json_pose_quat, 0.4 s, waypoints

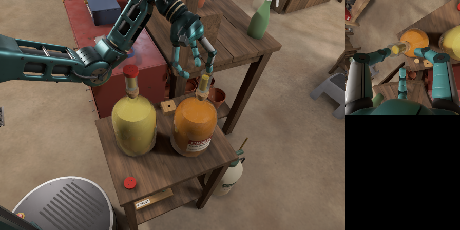R 531 -347 1100, -2 -47 -88, 3 88 -47, 60, tips 0 -38 152, 33 19 152, -33 19 152. Base. Camera 20 -540 1559, 55 27 -79, 53 -84 8
{"arm": {"position": [0.531, -0.347, 1.100], "rotation": [0.005, -0.017, -0.970, 0.242], "gripper": 0.060, "thumb": [0.000, -0.038, 0.152], "index": [0.033, 0.019, 0.152], "middle": [-0.033, 0.019, 0.152]}, "base": [0.000, 0.000, 0.000]}

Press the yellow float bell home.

{"arm": {"position": [0.527, -0.343, 1.093], "rotation": [0.005, -0.017, -0.971, 0.240], "thumb": [0.000, -0.039, 0.152], "index": [0.033, 0.020, 0.152]}, "base": [0.000, 0.000, 0.001]}
